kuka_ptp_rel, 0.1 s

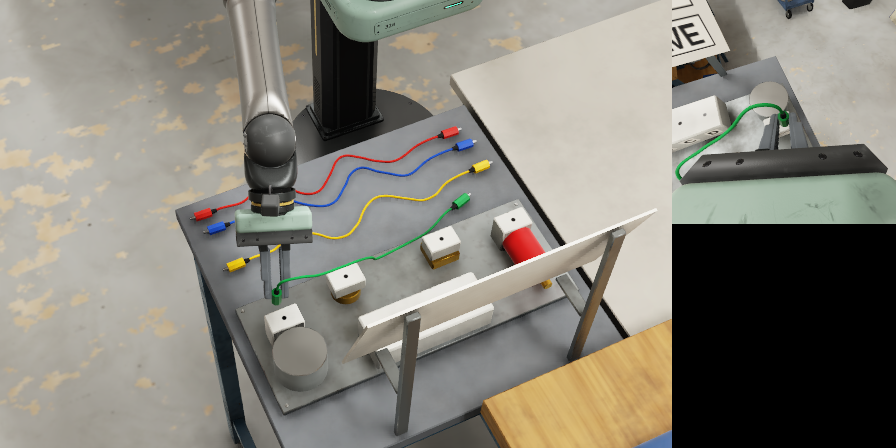R joints 65 63 59 61 121 -35 5, 701 -478 128, 65 -25 -71, -30 -95 6, 14. Torso joints 475. Camera 1526 -732 1566, -52 22 -83, 40 92 0

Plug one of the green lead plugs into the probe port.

PTP_REL {A1 -0.39, A2 0.25, A3 -0.30, A4 -0.21, A5 -0.11, A6 0.92, A7 1.52}
GRIP(0.2)
